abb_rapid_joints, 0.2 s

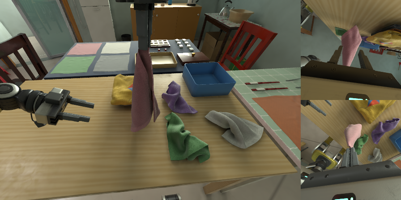R joints 119 15 -88 79 -58 104 13, 406 -24 1127, -9 4 -99, 82 -56 -10, 2. L joints 56 70 -70 102 143 -59 -86, 400 178 909, -2 -91 -42, 100 -2 0, 49. Torso joints 359. Base. Head -6 46. Camera 120 -8 1234, 69 -7 -72, -10 -99 0
T_ROB_R: MoveAbsJ [119.1,15.4,-88.0,79.4,-57.6,104.0,13.4], vmax, fine, tool0;
T_ROB_R: g_MoveTo 2.4;
T_ROB_L: MoveAbsJ [55.6,70.3,-70.0,102.2,143.0,-58.8,-86.3], vmax, fine, tool0;
T_ROB_L: g_MoveTo 48.9;
Set_torso [359.3];
Set_base [0.0,0.0,0.0];
Set_head [-5.8,45.7];

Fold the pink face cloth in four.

T_ROB_R: MoveAbsJ [122.4,10.2,-94.3,72.6,-53.7,107.4,15.4], vmax, fine, tool0;
T_ROB_R: g_MoveTo 0.1;
T_ROB_L: MoveAbsJ [57.8,70.5,-72.7,102.1,144.1,-58.3,-87.2], vmax, fine, tool0;
Set_base [-0.1,0.0,0.0];
